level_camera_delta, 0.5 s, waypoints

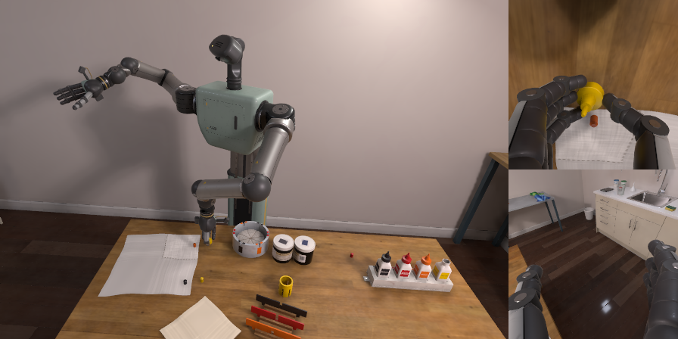R -742 399 1218, -62 34 -71, -76 -3 65, 126, tips 0 -75 145, 23 74 147, 0 74 147, -23 74 147. L -165 965 1054, 0 100 5, 2 5 -100, 29, tips 0 20 143, 23 -17 144, 0 -27 147, -23 -17 144. Base. Camera 1007, 2 49 87, 100 -5 0

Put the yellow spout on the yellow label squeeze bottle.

R501499500 L533420419488454524485t500494499i500502501m500514497r500501501 B500500500
